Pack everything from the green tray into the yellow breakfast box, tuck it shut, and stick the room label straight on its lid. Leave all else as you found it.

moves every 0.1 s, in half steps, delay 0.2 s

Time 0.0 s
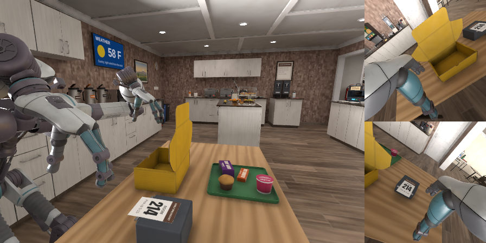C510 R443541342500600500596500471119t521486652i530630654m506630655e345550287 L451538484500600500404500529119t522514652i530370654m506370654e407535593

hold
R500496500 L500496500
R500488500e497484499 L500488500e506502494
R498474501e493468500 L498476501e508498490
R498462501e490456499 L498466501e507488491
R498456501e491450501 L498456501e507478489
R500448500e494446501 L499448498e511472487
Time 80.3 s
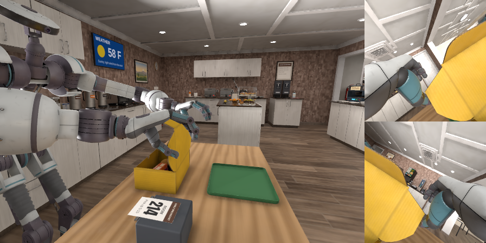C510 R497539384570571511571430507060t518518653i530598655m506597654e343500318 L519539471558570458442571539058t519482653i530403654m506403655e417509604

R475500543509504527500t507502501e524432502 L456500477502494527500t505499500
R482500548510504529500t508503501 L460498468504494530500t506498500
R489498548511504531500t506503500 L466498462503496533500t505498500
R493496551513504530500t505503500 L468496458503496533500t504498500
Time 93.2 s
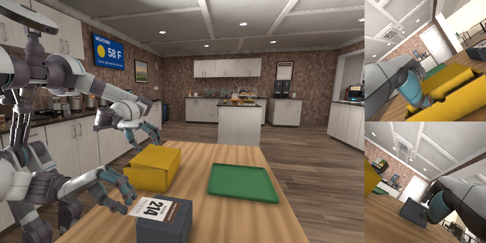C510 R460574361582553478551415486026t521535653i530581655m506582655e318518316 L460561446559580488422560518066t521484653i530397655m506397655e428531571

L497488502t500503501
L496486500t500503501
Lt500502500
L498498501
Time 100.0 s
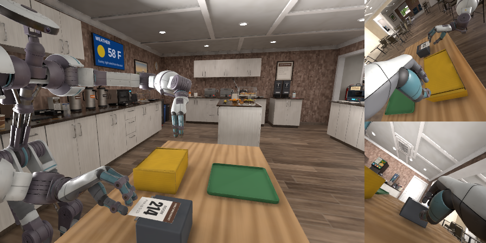C510 R460574361582553478551415486026t521535653i530581655m506582655e318518316 L493549459500600500495500600020t521462653i530422654m506422654e436486580

R516498495
R528496492
R534496491
R529500494
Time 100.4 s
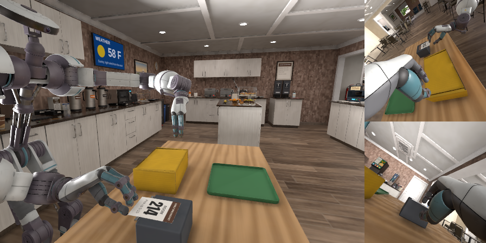C510 R463573360582553478551415486026t521535653i530581655m506582655e319518316 L493549459500600500495500600020t521462653i530422654m506422654e436486580

R526500493
R522500494
R514500496
hold
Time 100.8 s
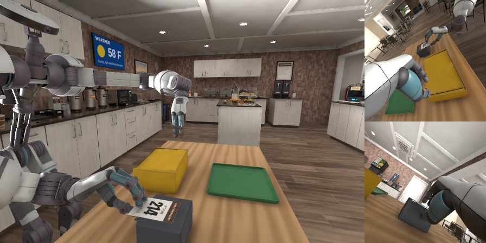C510 R468573359582553478551415486026t521535653i530581655m506582655e322520317 L493549459500600500495500600020t521462653i530422654m506422654e436486580

hold
Rt500503500i500499500m500498500
Rt500506500i500495500m500495500
Rt500506500m500495500
Rt500505500i500495500m500495500
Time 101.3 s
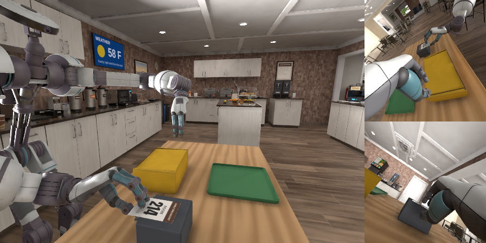C510 R469573359582553478551415486022t522537653i530579655m506579655e323520318 L493549459500600500495500600020t521462653i530422654m506422654e436486580

Rt500505500i500495500m500495500
Rt500505500i500495500m500495500
Rt500505500i500495500m500495500
Rt500505500i500495500m500494500
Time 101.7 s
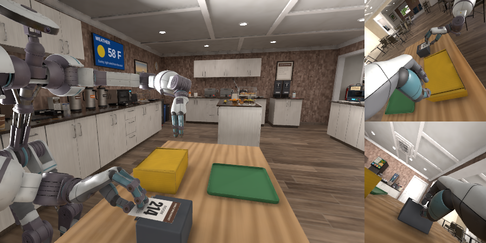C510 R469573359582553478551415486009t522544654i530573655m506573655e323520318 L493549459500600500495500600020t521462653i530422654m506422654e436486580

Rt500505500i500499500m500500499
Rt500502499i500498499m500498499 L500500500
Rt500505498i500495498m500496498
Rt500509497i500491497m500494498
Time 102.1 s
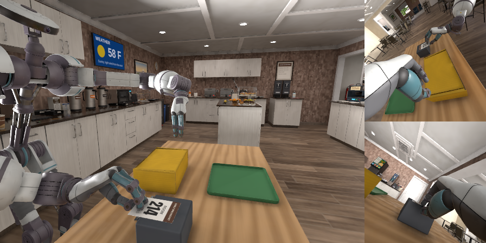C510 R469573359582553478551415486004t522547654i530571655m506572655e323520318 L492549459500600500495500600020t521462653i530422654m506422654e436486580

Rt501511496i500491497m500494498
hold
Rt501508497i499491497
hold
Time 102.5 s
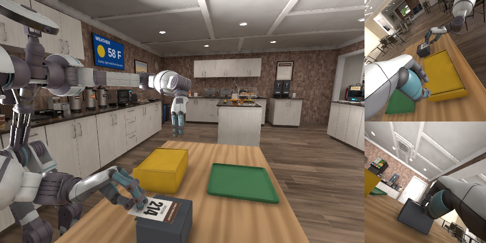C510 R469572359582553478551415486000t522551652i530570655m505571655e323520318 L492549459500600500495500600020t521462653i530422654m506422654e436486580

hold
R504486500
R508468498e500478493
R511452496e501472490
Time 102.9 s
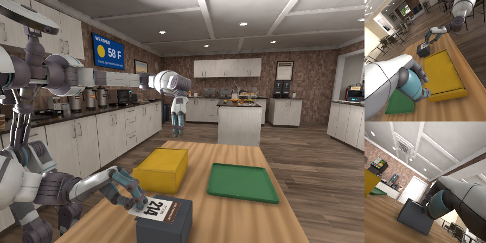C510 R469572359582553478551415486000t521550652i529569655m505570655e323520317 L492549459500600500495500600020t521462653i530422654m506422654e436486580

R512446497 Le500492500
R514442496
R517434494
R517434494
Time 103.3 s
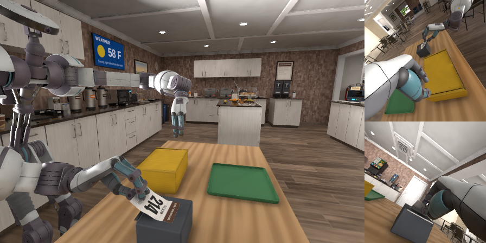C510 R472562358582553478551415486000t522551652i529567654m505568654e323514316 L493548459500600500495500600020t521462653i530422654m506422654e436485580

R518430499
R512422512e505468492
R507420531500498500500
R500442566
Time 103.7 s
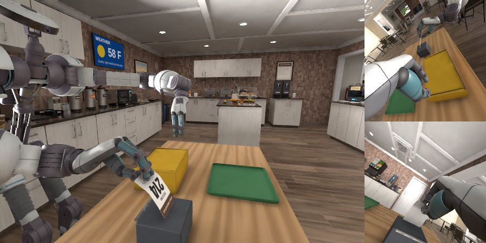C510 R475548358582553478551415486000t522551652i529567654m505568654e323510315 L493549459500600500495500600020t521462653i530422654m506422654e436485580

R495476596500498500500e539510511
R492498615500498500500e553524519
R494502618e558528523
R493508616500498500500e559536528
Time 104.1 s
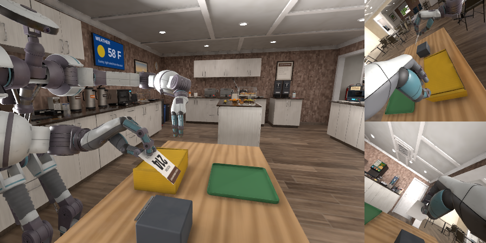C510 R474540375582553480551415487000t522551652i529567654m505568654e330510316 L492549459500600500495500600020t521462653i530422654m506422654e436486580

R493506616500496500500e562536533
R490506616e564538536
R491502617e570538542
R493506616500498500500e571540548
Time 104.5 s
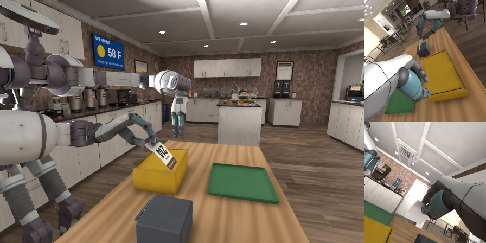C510 R473541398582553481552415488000t522551652i529567654m505568654e342517323 L493549459500600500495500600020t521462653i530422654m506422654e436485580

R493506616500496500500e571540553
R494510611e569540557
R497514604e567542560
R503518587e555536556
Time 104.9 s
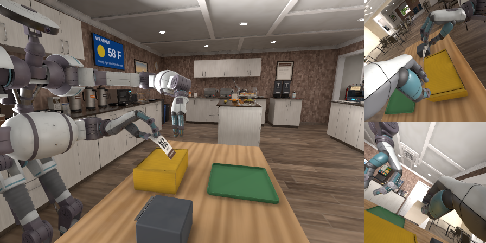C510 R471542421583553483552415489000t522551652i529567654m505568654e357525333 L493549459500600500495500600020t521462653i530422654m506422654e436486580

R508520563500498500500e539530546
R506514534e522516524
hold
R500500500500500500500
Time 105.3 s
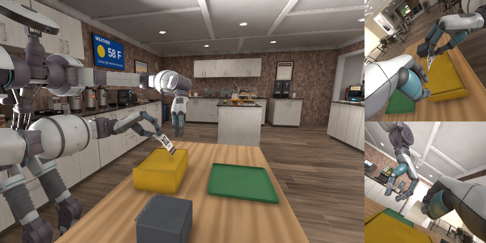C510 R472546435583553483552415489000t522551652i529567654m505568654e365531342 L493549459500600500495500600020t521462653i530422654m506422654e436486580

hold
hold
R509516499498502501500
R516532500496506500500 L501502497
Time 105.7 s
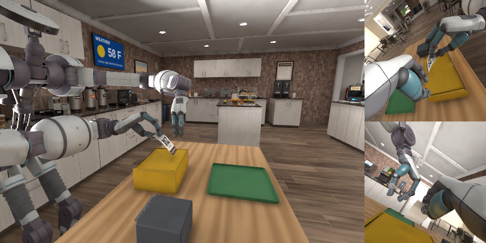C510 R472546435583553483552415489000t522551652i529567654m505568654e365531342 L492549459500600500495500600020t521462653i530422654m506422654e436486580

R514538501t500506498m501496498 L497504479
R505532501e503512512 L492506460500502500500
R494528501e499508505 L488508444
R485530502 L486508438
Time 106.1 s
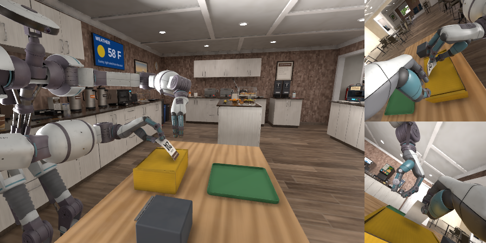C510 R475552435582553480552415489000t522551652i529567654m506568654e366534345 L492549456500600500495500600020t521462653i530422654m506422654e438486578

R481532504 L485514439500502500500
R484528505 L487514443e515502456
R484530505 L488522449e513502460
R486530504 L490524452
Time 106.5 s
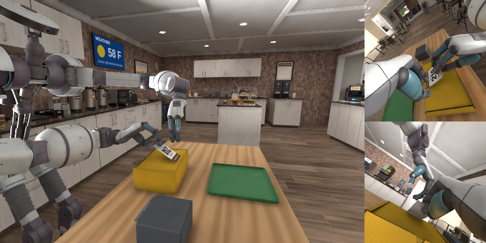C510 R472558436582553480552415489000t522551652i529567654m506568654e365537345 L489552443500600500497500600020t521462653i530422654m506422654e441487569

R488532503 L488532456499502498500
R491526501 L489534462
R494516501 L491538470
L495542480
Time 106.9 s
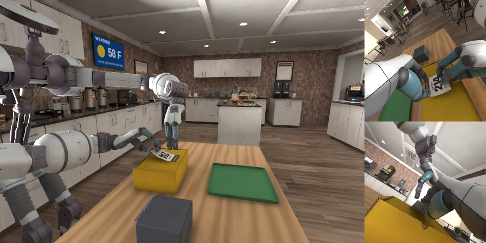C510 R469564436582553480552415489000t522551652i529567654m506568654e363540346 L487557434500600500498500600020t521462653i530422654m506422654e443489562

L496538489e502514487
L498532497e501510495
Re504496500 L500526500e501508497
L498524501
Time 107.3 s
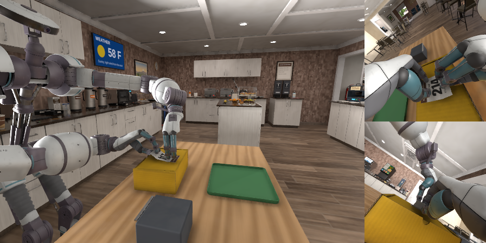C510 R469565436582553480552415489000t521551652i529567654m506568654e362541346 L486565432500600500498500600020t521462653i530422654m506422654e443492559

L498524501t501500500
hold
R502502499
hold
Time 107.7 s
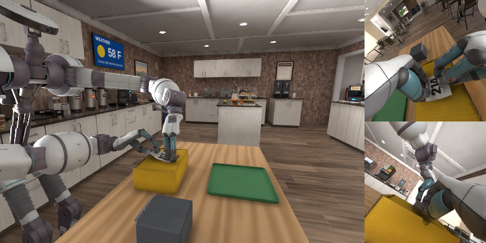C510 R469565437582553480552415489000t521551652i529567654m506568654e363540346 L486565432501600500497500600019t520462653i530422654m506422654e443493558

hold
Lt502501501
Li501499501
R503498498t500503499i500496498m500499499
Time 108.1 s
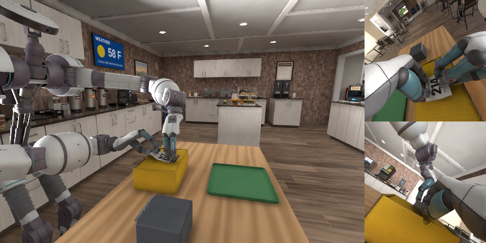C510 R469565437582553480552415489000t521551652i529567654m506567654e363540346 L486565432501600500497500600019t520462653i530422654m506422654e443492558

R506494499t499500500i500499500m500500501 Lt503501501
R508492498t500499500i500501500m500501500
R508492498i500501500m500501500
R508494498t500499500i500502500m500502500 Li500498500
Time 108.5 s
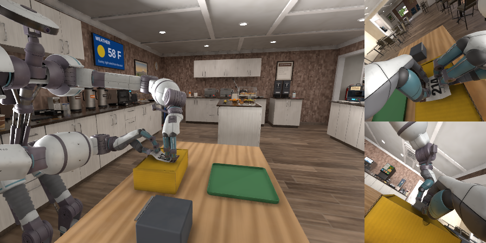C510 R469564437582553480552415489000t521549652i529568654m506568654e363540346 L486565432501600500497500600019t521462653i530423655m506422654e444493558

R508492498m500502500
R508492498t500495500i500505500m500505500 Li499498500
R508492498t500490500i500509500m500509500
R508494498t500486500i500510501m500510501
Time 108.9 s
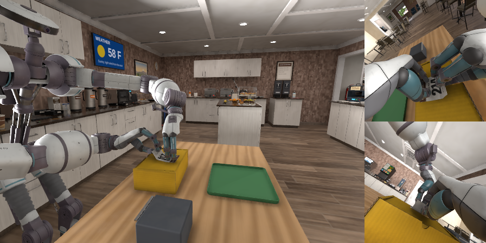C510 R470563436582553480552415489004t521546653i529570654m506571654e363539346 L486565432501600500497500600020t521462653i530421654m506422654e444492558

Rt500487500
Rt500491499i500504500 Lt503502500
Li500499501
Rt500499500
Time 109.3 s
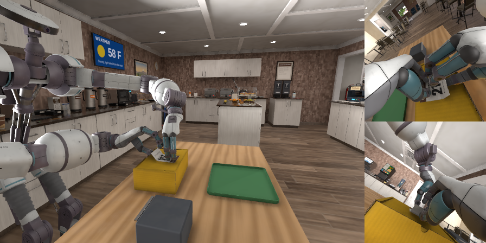C510 R471562436582553480552415489030t521530653i529580655m506580655e364539346 L486565431501600500498500600020t521462653i529422654m506422654e444493558

Rt500502500 Lt503501501
R497502499t500503500
R496502500t500504500 Lt503500501
R494500501t500505500 Li501498501
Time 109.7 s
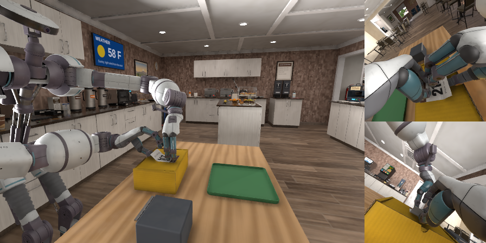C510 R471562436582553480552415489032t522528653i529581654m506581655e364539346 L486565431501600500498500600020t521463653i530422655m506422654e443493559

R492498502t499506500e502496499
R489498502t499506500
R489496502t499507500
R488496503t499507499
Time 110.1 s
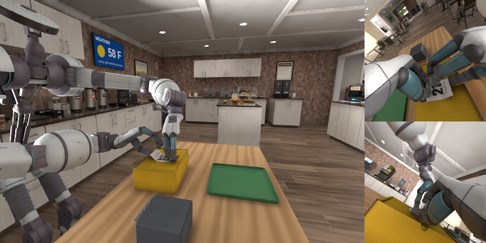C510 R469562436582553480552415490030t522531654i529581654m506581655e363539346 L486565431501600500498500600020t522463654i530423655m506422654e443493559

R488496503t499507499 Li499497500
R486496504t499507498
R486494504 Lt501500500
R484494505t499507498
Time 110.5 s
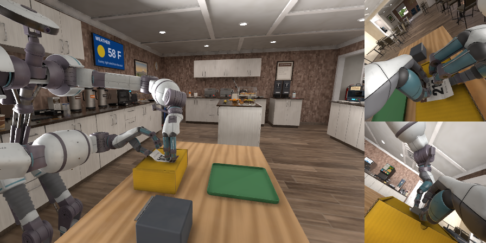C510 R468562437582553480552415490028t521533654i529581654m506581655e363540346 L486565431500600500498500600020t523463654i530422655m506422654e443493558

R484494505 Lt498499499
R484494505t500507498 Lt497499499
Rt500502499 Lt496499500
Rt501497500 Li500499500
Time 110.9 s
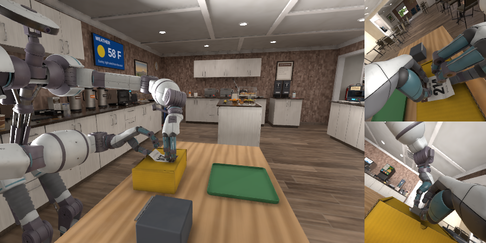C510 R465561437583553480552415490022t521539653i529581654m506581655e362540345 L486565431500600500498500600021t525463653i529422654m506422654e443493558

Rt500496501 Lt497496499i500502500m500501500
Lt498493498i500505499m500502499
L503522501500500500500t499492498i500506499
Li500504499
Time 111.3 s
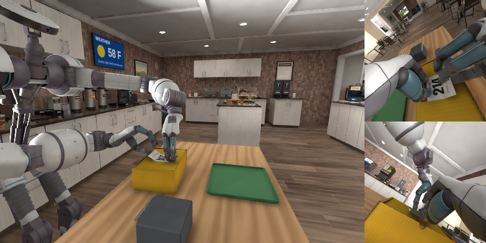C510 R464561437582553480552415489025t521535653i529581654m506581655e362540345 L486565431500600499497501600018t523461653i529423654m506423654e443493559

R506504499 Lt500498499
Lt499500500i500501500
Lt499502501m500500501
hold
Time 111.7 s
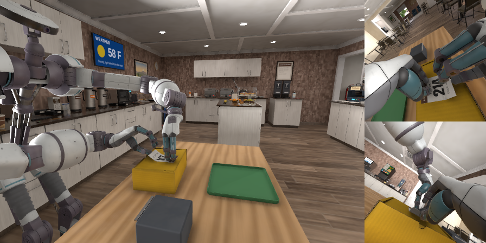C510 R465561437582553480552415489026t521535653i529581654m506581655e362540345 L486566431500600499497501600012t522456651i529425654m506424653e443493559

Li501500500
Lt499503501m500499500
R501504502 Lt499504501i500499500
R498502501 Li500499501
R494502501e502498499 Lt499505502m500499501
R489500502e502496499 Li500499501
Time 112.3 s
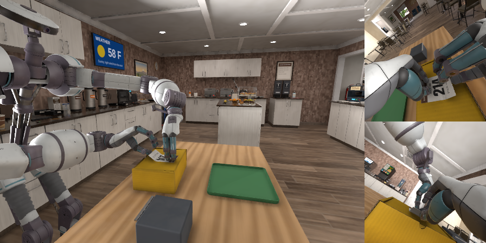C510 R465561437582553480552415489026t521535653i529581654m506581655e362540345 L486566431500600499497501600011t523455651i530424654m506423653e443493559

R488502503 Lt499505501
R488502503
R491504501 Lt499506501
hold
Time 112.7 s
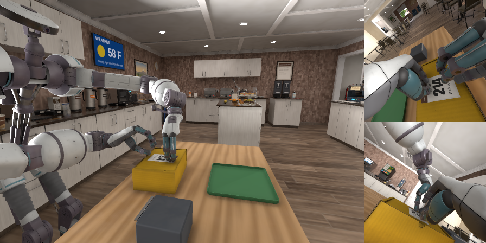C510 R462561438582553480552415489026t521535653i529581654m506581655e361540345 L486566431500600499497501600012t523456652i530424654m506423654e443493559

Li500498500
R503502501
hold
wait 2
R483496503
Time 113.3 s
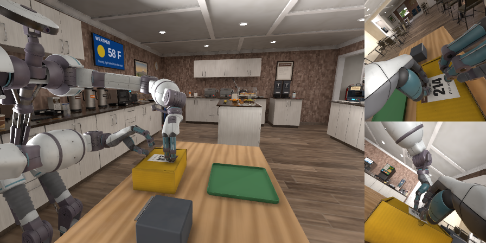C510 R461561438582553480552415489026t521535653i529581654m506581655e361540345 L486566431501600499497501600013t523457652i530424654m506423654e443493559

R463488504e489500493 Lt499504501
R453472488e479488477
R459454466e470472462 L501518506
R467442445502500503500e457454444 L498500504
R472438430501496506500t500499500i500501500m500502500e446436430 L492484502
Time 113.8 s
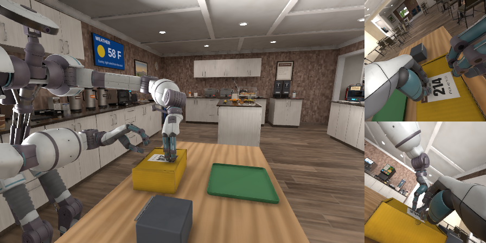C510 R454557437582553480552415489026t521535653i529581654m506581655e357538340 L486566431501600499497501600013t523457652i530424654m506423654e443493559

R476436417501490513500t500495500i500505500m500505500e425410414 L479486503
R478438408503484521500t500492500i500508500m500508500e404390406 L468500505t500502501i500499501m500499500
R479440403505480527500t501490500i500510500m500510500e387374409 L473516505
R480450405506478529500t501489500i500510500m500511500e375376419 L487528501
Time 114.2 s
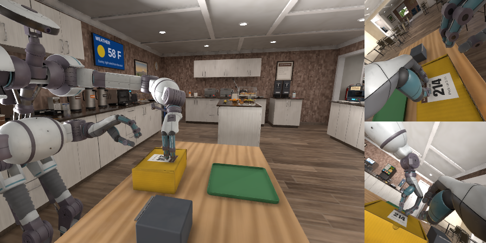C510 R448545423580558484558419491032t521532653i529585654m506584655e343522324 L483564432500600500497500600017t522460653i530423654m506422654e443491561

R486458418505480525500t500490500i500509500m500509500e386396442 L498524501t500501500
R491468438505484520500t500494500 L502516499
R498484466 L502498499
L500478500
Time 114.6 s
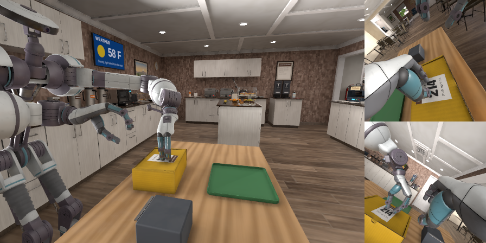C510 R443535406569572496572431497057t521519653i529597654m506597655e321501312 L481565432501600500497500600020t521462653i530422655m506422654e443492561

R503502498501500502500 L492460502
R500500500 L480454505
L460472510e495476522
L448492510
